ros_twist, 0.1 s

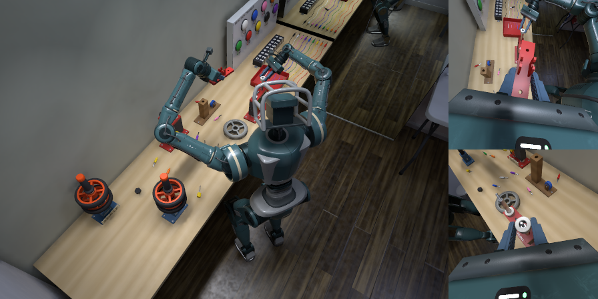R 567 -276 260, -1 74 -68, 100 2 1, 31. L 406 96 542, 25 -66 -71, -94 -34 -1, 32. Base. Camera -627 574 1521, 53 -25 -81, -45 -89 -1

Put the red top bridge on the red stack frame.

right_twist: {linear: {x: 0.000, y: 0.001, z: -0.123}, angular: {x: 0.00, y: 0.00, z: 0.00}}
right_gripper: {position: 0.000}
left_twist: {linear: {x: 0.000, y: 0.000, z: 0.000}, angular: {x: 0.00, y: 0.00, z: 0.00}}
left_gripper: {position: 0.000}
cmd_vel: {linear: {x: 0.000, y: 0.000}, angular: {z: 0.00}}
